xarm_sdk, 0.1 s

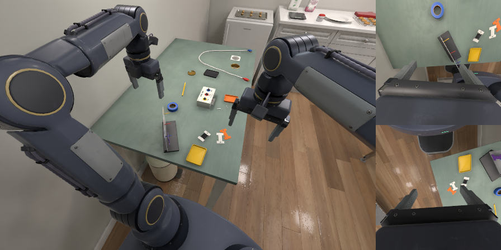R 377 8 254, 0 0 -100, 0 100 0, 110. L 377 394 254, 0 0 -100, 0 -100 0, 110. Camera 39 38 620, 55 30 -78, 48 -88 0
right.set_servo_cartesian([377.0, 7.9, 254.4, -180.0, -0.1, -180.0])
right.set_gripper_position(850)
left.set_servo_cartesian([377.2, 394.1, 254.1, 180.0, 0.1, 0.0])
left.set_gripper_position(850)

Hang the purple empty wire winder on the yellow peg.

right.set_servo_cartesian([377.2, 8.3, 254.8, -180.0, -0.1, -180.0])
right.set_gripper_position(541)
left.set_servo_cartesian([377.5, 394.5, 254.2, 180.0, 0.1, 0.0])
